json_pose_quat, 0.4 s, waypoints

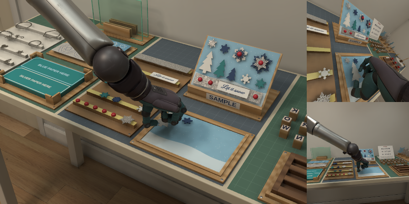R 337 -467 21, 2 -3 -100, 44 -90 3, 17, tips 17 24 106, 17 68 108, 7 44 67, -10 42 59, -22 40 54. Base. Camera -425 -611 644, 80 18 -58, 21 -98 -2
{"arm": {"position": [0.337, -0.467, 0.021], "rotation": [0.017, 0.974, 0.226, 0.005], "gripper": 0.017, "thumb": [0.017, 0.024, 0.106], "index": [0.017, 0.068, 0.108], "middle": [0.007, 0.044, 0.067], "ring": [-0.010, 0.042, 0.059], "little": [-0.022, 0.040, 0.054]}, "base": [0.000, 0.000, 0.000]}

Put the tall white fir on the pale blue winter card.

{"arm": {"position": [0.335, -0.468, 0.012], "rotation": [0.018, 0.974, 0.225, 0.004], "gripper": 0.013, "thumb": [0.017, 0.025, 0.106], "index": [0.017, 0.065, 0.107], "middle": [0.007, 0.044, 0.068], "little": [-0.021, 0.040, 0.055]}, "base": [-0.001, 0.000, 0.000]}
